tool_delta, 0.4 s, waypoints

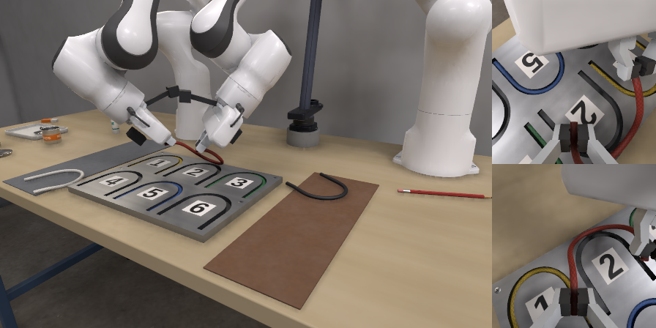R -188 219 768, 62 72 30, 43 0 -90, 6. L -105 220 716, -64 76 -13, -20 -1 98, 6. Camera 305, -1 35 94, 100 2 0

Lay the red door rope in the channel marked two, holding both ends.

R463514510500500500494 L490481535500500500494
